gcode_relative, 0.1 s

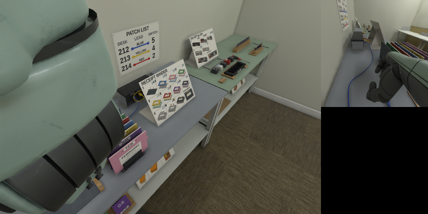R 114 570 916, 26 40 -88, 88 -48 4, 20, tips 22 29 129, 23 83 131, 8 53 89, -13 49 79. Base. Camera 89 -152 1552, 52 53 -67, 71 -71 0

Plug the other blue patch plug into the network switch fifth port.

G91 G1 X-7.6 Y-11.5 Z-14.1 A-0.6 B-1.8 C-3.0 S19.6
